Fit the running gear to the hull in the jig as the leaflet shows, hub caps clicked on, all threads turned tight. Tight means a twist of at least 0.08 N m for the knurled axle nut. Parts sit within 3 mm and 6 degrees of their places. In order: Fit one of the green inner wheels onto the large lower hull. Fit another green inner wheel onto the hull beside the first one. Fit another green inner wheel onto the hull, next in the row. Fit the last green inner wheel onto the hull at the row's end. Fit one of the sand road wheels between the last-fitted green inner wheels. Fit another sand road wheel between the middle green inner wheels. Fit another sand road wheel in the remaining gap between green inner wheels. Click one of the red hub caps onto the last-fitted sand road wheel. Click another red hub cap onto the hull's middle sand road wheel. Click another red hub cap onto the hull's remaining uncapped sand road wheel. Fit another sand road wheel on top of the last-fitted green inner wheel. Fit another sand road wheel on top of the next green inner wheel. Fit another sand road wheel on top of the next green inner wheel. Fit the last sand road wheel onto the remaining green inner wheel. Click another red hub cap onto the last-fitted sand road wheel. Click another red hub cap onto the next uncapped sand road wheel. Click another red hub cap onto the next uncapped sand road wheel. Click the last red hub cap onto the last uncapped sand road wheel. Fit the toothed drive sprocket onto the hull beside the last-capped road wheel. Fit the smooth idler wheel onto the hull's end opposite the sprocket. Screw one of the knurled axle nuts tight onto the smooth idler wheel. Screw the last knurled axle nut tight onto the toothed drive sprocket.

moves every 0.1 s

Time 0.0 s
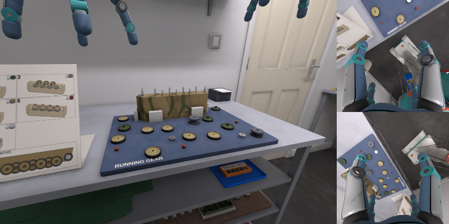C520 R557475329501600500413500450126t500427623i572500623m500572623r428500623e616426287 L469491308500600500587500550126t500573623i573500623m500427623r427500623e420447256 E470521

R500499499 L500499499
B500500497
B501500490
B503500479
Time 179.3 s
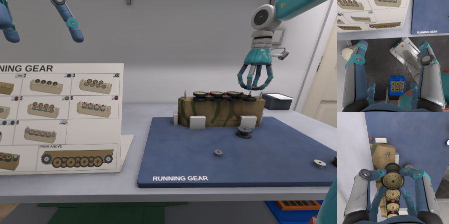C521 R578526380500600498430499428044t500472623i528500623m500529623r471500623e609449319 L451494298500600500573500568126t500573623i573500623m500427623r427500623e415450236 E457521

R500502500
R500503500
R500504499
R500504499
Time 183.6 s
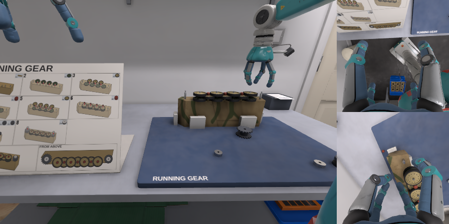C521 R586523393503600508407506463016t500490623i559500624m500520626r481500626e609456322 L451494298500600500573500568126t500573623i573500623m500427623r427500623e415450236 E457521

R521498529508528500500m500496499r505500499
R521505529508528500500m500496499r505500499
R520512528508528501500m500496499r505500499
R518518525509527502500m500496499r505500499
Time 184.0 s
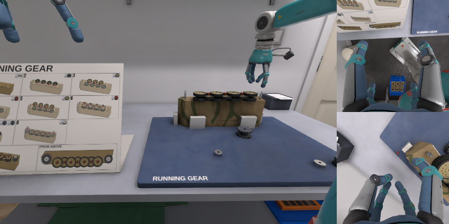C521 R595525406508598517400507506012t500490623i559500624m500515624r486500624e608468327 L451494298500600500573500568126t500573623i573500623m500427623r427500623e415450236 E457521

R515524521510527503500m500496499r504500499
R512528516509525503500m500496499
R508532510506516502500
R504535505
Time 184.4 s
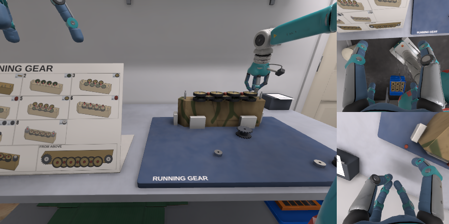C521 R600538414511596525408500540008t500490623i559500624m500511623r490500624e606477329 L451494298500600500573500568126t500573623i573500623m500427623r427500623e415450236 E457521

R502536501
R501533499
R500525499500501500500
R500517499
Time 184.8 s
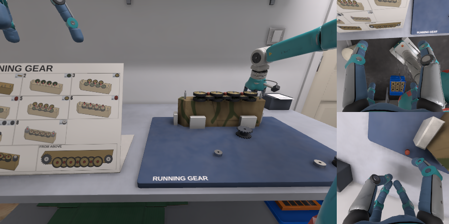C521 R601552414511596525409500541007t500490623i559500624m500510623r490500623e605485330 L451494298500600500573500568126t500573623i573500623m500427623r427500623e415450236 E457521

R500509499
R500504499
hold
R500499500
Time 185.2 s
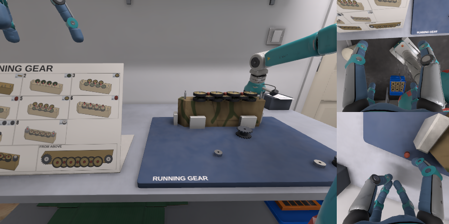C521 R600555414511596525409500541007t500490623i559500624m500510623r490500623e604486331 L451494298500600500573500568126t500573623i573500623m500427623r427500623e415450236 E457521

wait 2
R501499499
R501501499
R501503500
R501504500
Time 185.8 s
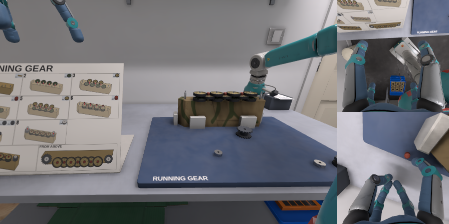C521 R601557414511596525409500541007t500490623i559500624m500510623r490500623e604487331 L451494298500600500573500568126t500573623i573500623m500427623r427500623e415450236 E457521

R500503500
R500503499
R500503499
R501504499
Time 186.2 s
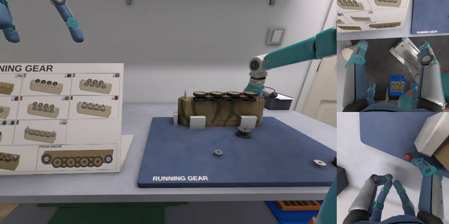C521 R601558414511596525409500541007t500490623i559500624m500510623r490500623e604488331 L451494298500600500573500568126t500573623i573500623m500427623r427500623e415450236 E457521

R501504500
R500504500
R500503499
R501503499
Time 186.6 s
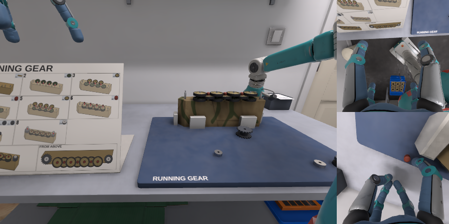C521 R600561414511596525409500541007t500490623i559500624m500510623r490500623e603490331 L451494298500600500573500568126t500573623i573500623m500427623r427500623e415450236 E457521

R501499499i501500499
Ri502500499
hold
hold
hold
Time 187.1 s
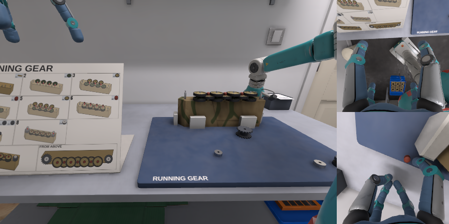C521 R601561414511596525409500541007t500490623i560500623m500510623r490500623e603490331 L451494298500600500573500568126t500573623i573500623m500427623r427500623e415450236 E457521

Ri500500501
hold
R501497500i499500501
R501497500i498500501
Ri499500500
R500498499
hold
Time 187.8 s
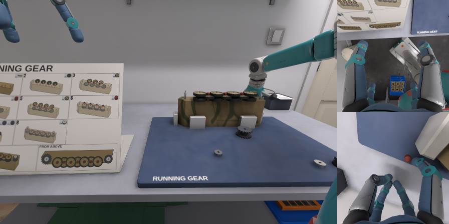C521 R601560414511596525409500541007t500490623i559500624m500510623r490500623e603489331 L451494298500600500573500568126t500573623i573500623m500427623r427500623e415450236 E457521

hold
R501499500
R502499500
R502499500
R503498499
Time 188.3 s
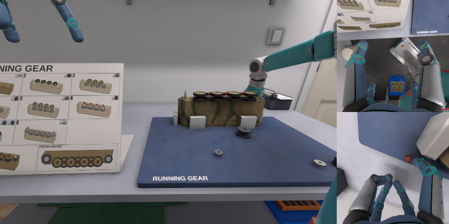C521 R601560414511596525409500541007t500490623i559500624m500510623r490500623e603489331 L451494298500600500573500568126t500573623i573500623m500427623r427500623e415450236 E457521

R506498499
R509498499
R504499499
R498499500
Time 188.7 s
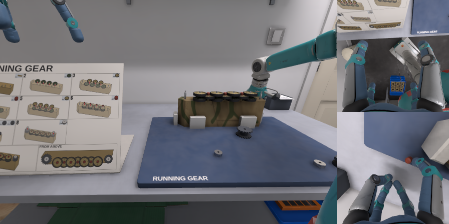C521 R604560414511596525409500541007t500490623i559500624m500510623r490500623e604489331 L451494298500600500573500568126t500573623i573500623m500427623r427500623e415450236 E457521

R497499500
hold
hold
hold
R500498501
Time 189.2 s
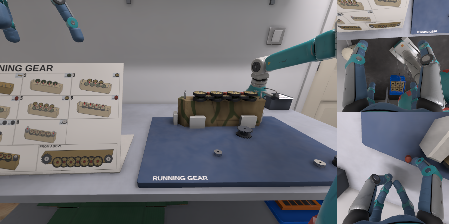C521 R603560414511596525409500541007t500490623i559500624m500510623r490500623e603489331 L451494298500600500573500568126t500573623i573500623m500427623r427500623e415450236 E457521

R500498503
R501499502
R503499500
R506499498
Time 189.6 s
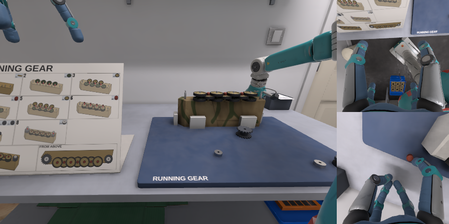C521 R603560415511596525409500541007t500490623i559500624m500510623r490500623e602490332 L451494297500600500573500568126t500573623i573500623m500427623r427500623e415450236 E457521

R509498498
R504498499
R498499500
hold
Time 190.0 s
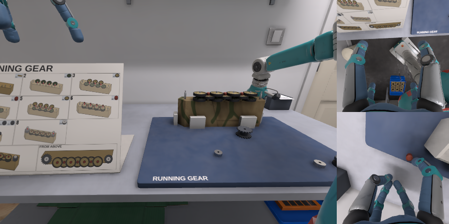C521 R604560415511596525409500541007t500490623i559500624m500510623r490500623e603490331 L451494298500600500573500568126t500573623i573500623m500427623r427500623e415450236 E457521

hold
hold
R500498498
R500498497
R502499498
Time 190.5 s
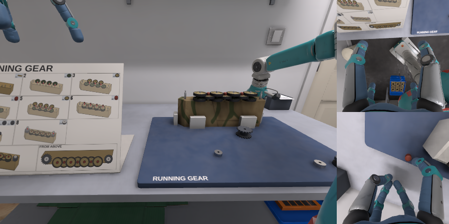C521 R604560414511596525409500541007t500490623i559500624m500510623r490500623e603489331 L451494298500600500573500568126t500573623i573500623m500427623r427500623e415450236 E457521

R504499499
R507499499
R509498499
R504498499
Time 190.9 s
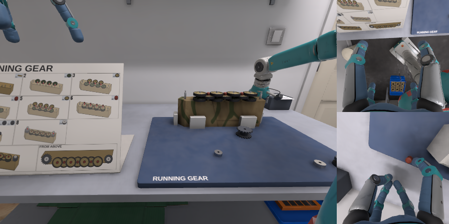C521 R607560414511596525409500541007t500490623i559500624m500510623r490500623e604489331 L451494297500600500573500568126t500573623i573500623m500427623r427500623e415450236 E457521

R498499500
R497499500
hold
hold
